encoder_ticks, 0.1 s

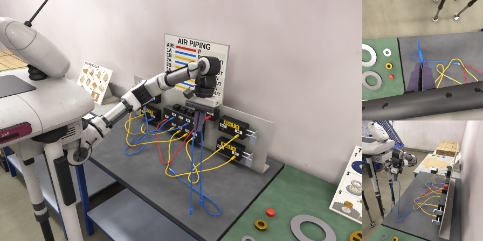R joints 2 114 64 79 -123 -115 74, 541 -363 1245, -19 -2 -98, -15 99 1, 5. Torso joints 649. Base. Camera -150 -853 1705, 69 57 -46, 65 -76 4
2072,3341,2782,2952,648,736,2885,5,649,0,0,2048

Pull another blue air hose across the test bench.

2012,3331,2774,3006,642,735,2946,0,649,0,0,2048
